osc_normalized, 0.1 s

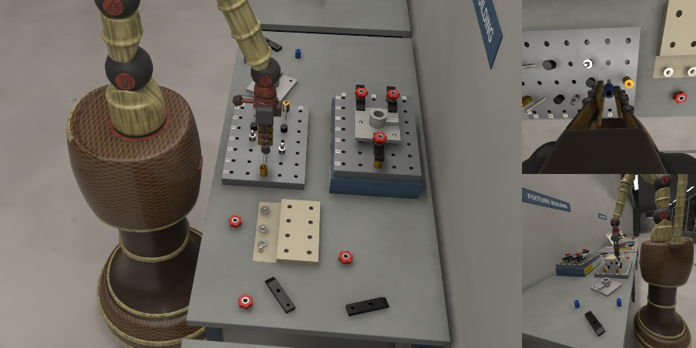R 402 21 115, -1 0 -100, 0 -100 0, 20. Base. Camera 494 -1280 1427, -5 67 -74, 100 8 0

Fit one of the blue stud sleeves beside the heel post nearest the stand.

[0.000, 0.000, -0.067, 0.000, 0.000, 0.000, 0.83, 0.000, 0.000, 0.000]
